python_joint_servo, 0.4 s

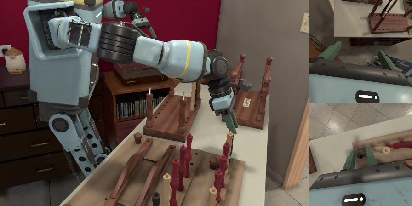R joints 105 56 -114 80 -105 57 -121, 578 -470 163, 38 -19 -91, -45 -89 0, 32. L joints 127 103 -110 136 96 -60 -7, 339 350 296, 49 -42 -76, -64 -76 0, 110. Torso joints 513. Base. Camera 265 -1178 585, 7 90 -42, 100 -7 2
right.servo_j([1.824, 0.979, -1.989, 1.394, -1.841, 0.993, -2.118])
right.gripper.move(0.032)
left.servo_j([2.212, 1.806, -1.915, 2.381, 1.672, -1.046, -0.118])
left.gripper.move(0.110)
torso.move(0.513)
base.move(0.000, 0.000, 0.000)

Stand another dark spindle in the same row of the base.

right.servo_j([1.829, 0.980, -1.987, 1.397, -1.839, 0.998, -2.120])
right.gripper.move(0.000)
